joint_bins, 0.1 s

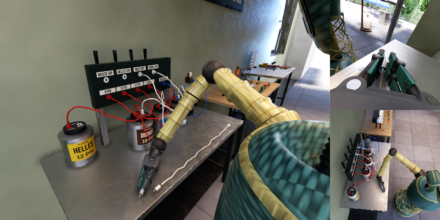R joints 114 22 29 110 32 -54 35, 544 40 40, -50 81 -31, 85 53 0, 14. Torso joints 501. Base. Camera 81 315 638, 69 -61 -39, -66 -75 0

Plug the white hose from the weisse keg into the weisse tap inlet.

133 138 130 139 139 144 127 1 128 128 128 128
